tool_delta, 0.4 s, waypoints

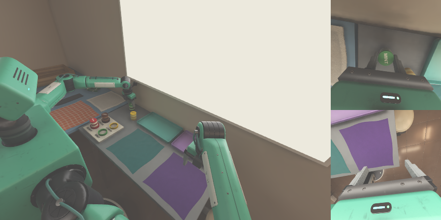R 158 529 344, 0 100 0, 76 0 -65, 110. L -236 672 1012, 11 98 14, 76 1 -65, 43. Base. Camera 725, 3 57 82, 100 -5 0

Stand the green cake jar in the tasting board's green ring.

R502500500500500500500 L491504481500499504494 B500500500
